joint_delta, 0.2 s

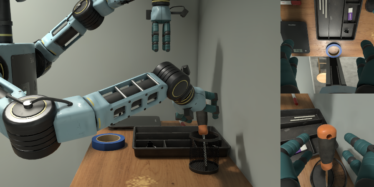R joints 66 42 -55 83 -83 50 -138, 647 -103 1052, 47 73 -50, 88 -39 26, 59, tips 19 -38 131, 19 37 131, -19 38 131, -19 -37 131. L joints 134 1 -130 39 -36 105 -61, 545 96 1229, 0 0 -100, 0 -100 0, 112, tips 19 66 131, 19 -66 131, -19 -66 131, -19 66 131. Torso joints 685. Camera 476 -940 1250, 0 99 -17, 100 0 -1

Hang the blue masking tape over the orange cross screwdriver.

R502538515536515518510548t500472500i500525501m500525501r500475501 L550594529655472466540500
